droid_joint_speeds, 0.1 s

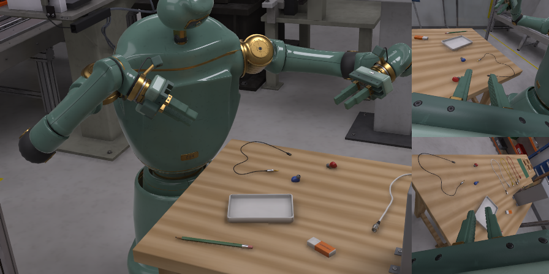R joints 95 46 -39 119 -112 89 -82, 551 -101 192, 35 75 -57, 65 24 72, 19. L joints 58 72 -14 95 -69 98 -94, 536 327 137, 15 -93 -33, -99 -15 -4, 32. Torso joints 111. Camera 1828 -474 813, -85 27 -45, 34 94 -7

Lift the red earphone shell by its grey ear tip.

[0.14, -0.23, -0.27, -0.37, 0.00, -0.09, -0.83, 0.83, 0.67, -0.36, -0.47, -0.35, -0.51, 0.48, -0.24, 0.71, 0.000]
